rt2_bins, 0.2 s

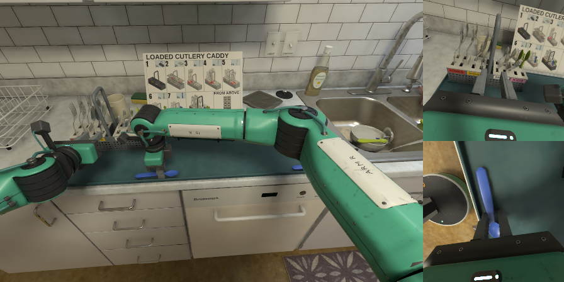R 572 139 932, 1 0 -100, 100 2 1, 19. L 611 329 1066, 97 0 -25, 0 -100 0, 27. Base. Head -3 41. Camera 139 -2 1445, 75 -4 -66, -6 -100 0

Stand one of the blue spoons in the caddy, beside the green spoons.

0 128 128 128 128 128 128 220 128 128 128 128 128 128 192 128 128 128 128 128
